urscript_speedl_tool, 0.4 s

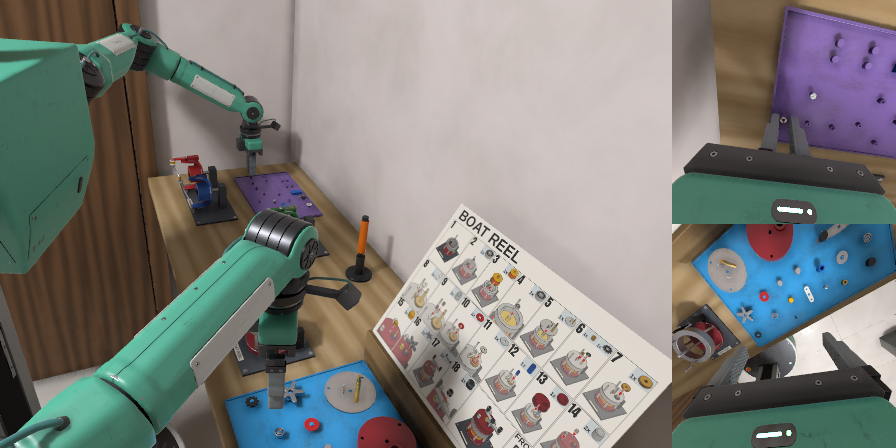R -42 537 507, 0 100 0, 6 0 -100, 110. L -231 698 1512, 0 100 0, 42 0 -91, 15. Base. Camera 1536, 4 50 86, 100 -8 0

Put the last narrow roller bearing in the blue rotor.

speedl(in_tool([0.000, 0.000, 0.000, 0.00, 0.00, 0.00]), a=5) # right
rq_move(0) # right
speedl(in_tool([-0.001, -0.001, 0.021, 0.00, 0.00, 0.00]), a=5) # left
rq_move(220) # left
set_base([0.000, 0.000, 0.000])
